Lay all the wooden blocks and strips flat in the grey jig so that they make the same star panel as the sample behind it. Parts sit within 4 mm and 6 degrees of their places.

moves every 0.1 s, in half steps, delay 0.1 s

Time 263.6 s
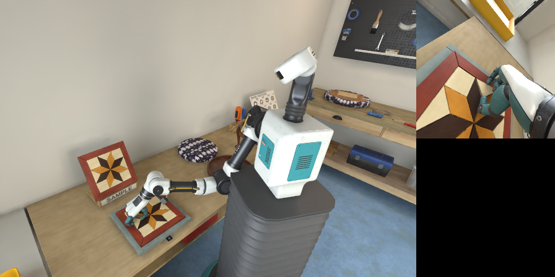C528 R431712429493600506427499432019t516523607i517569608m507545562r490543556l478542550e529665454

Rt500497500
Rt500497500
Rt500501500
Rt500501500
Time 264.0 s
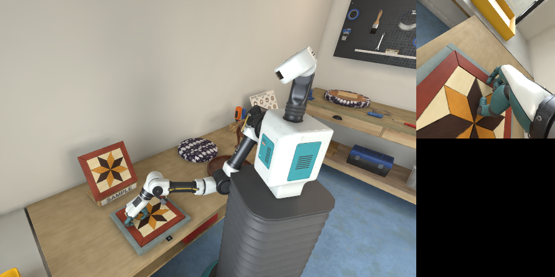C528 R431712429494600507427500432024t516520607i517571608m507545562r490543556l478542550e529665453

Ri500502501
R502496499
R502478499
R502460499499500498500
R500462500493500494500i499501500m500499503r500499502l500499502
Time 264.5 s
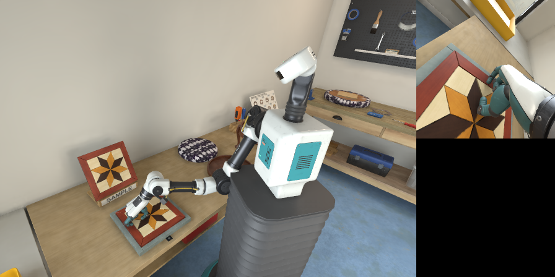C528 R431712429494600507427500432024t516520607i517573609m507545562r490543556l478542550e529665453

R501478502488502488500t500497500i499505499m500498507r500499504l500499503
R508484514489504490500t499490509i498514512m500499508r500497505l501498506
R519476527493508494500t500485515i499518516m500499507r500499506l500499504
R539470546497514499500t502485515m500500505
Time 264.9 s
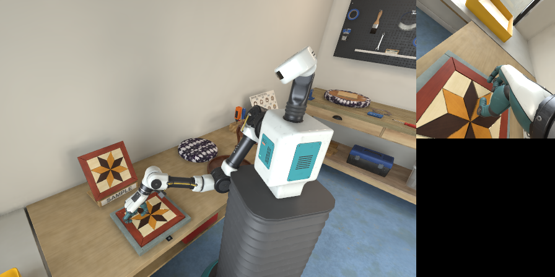C528 R432706429499600501426500433029t516517609i515579612m507543569r490541559l478540554e526664456

R551464565500520500500t501490509r500500504l500500502
R561462576502524499500t500495503
R560460578500526500500m500500501r500500502
R561462580500526500500t499499500l501500502
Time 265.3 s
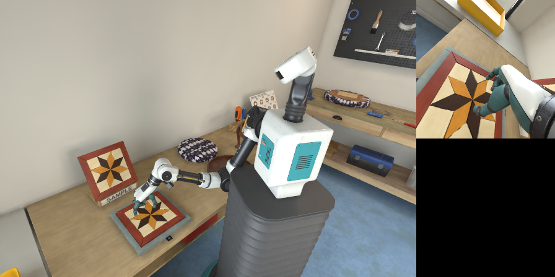C528 R440700441500600500419500442051t517502624i515593625m507543573r490540565l478540557e536669464

R561462580500526500500t499499500
R563460581502526499500
R563460581501526497500
R561460582499524498500l500499501
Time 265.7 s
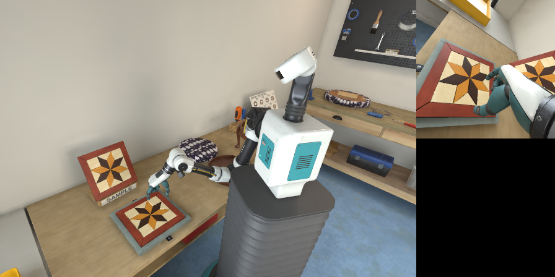C528 R452693457499600500409499458052t515501624i515593625m507543574r490540566l479540559e548672478

R561462580500524500500
R559462577500524500500
R554464570502524499500
R545468561501520497500
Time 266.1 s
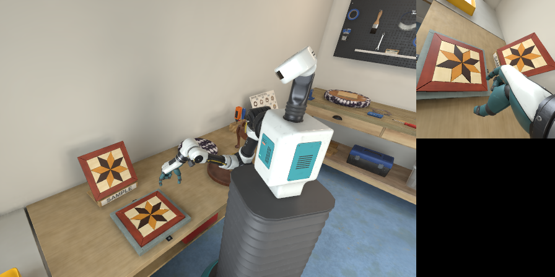C528 R465686473499600500403499474052t515501624i515593625m507543574r490540566l479539560e559666504

R537476547499516498500
R523484527
R510492508
hold
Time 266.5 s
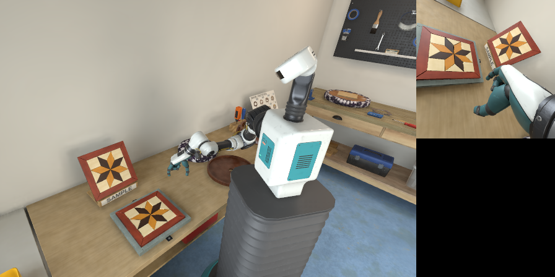C528 R472681484500600500401500485052t515501624i515593625m507543574r490540566l479539560e563647531

hold
hold
hold
hold
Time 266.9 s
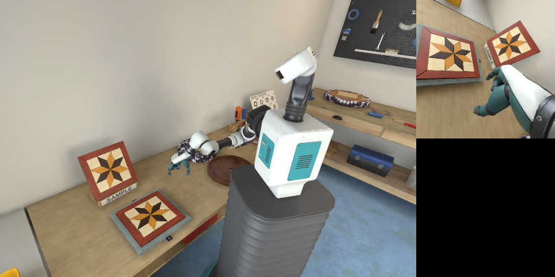C528 R473681484500600500401500485052t515501624i515593625m507543574r490540566l479539560e562645533

R498500495
R498500495
hold
hold
hold
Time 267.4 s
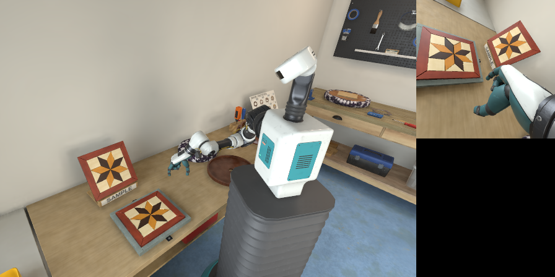C528 R472681484500600500401500485052t515501624i515593625m507543574r490540566l479539560e563646532

hold
hold
hold
hold
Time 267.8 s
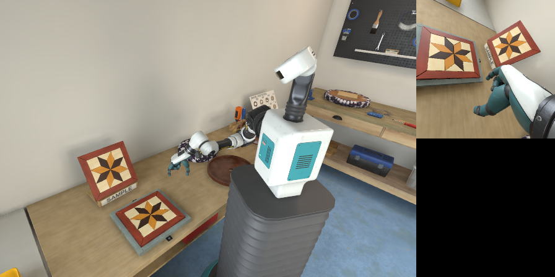C528 R472681484500600500401500485052t515501624i515593625m507543574r490540566l479539560e563646532

hold
hold
hold
hold
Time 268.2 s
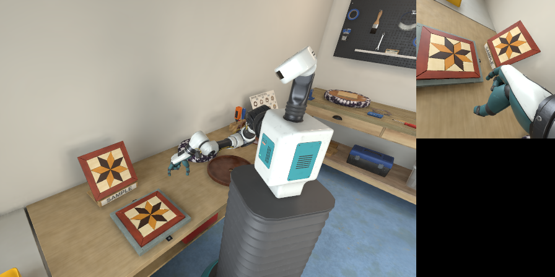C528 R472681484500600500401500485052t515501624i515593625m507543574r490540566l479539560e563646532

done
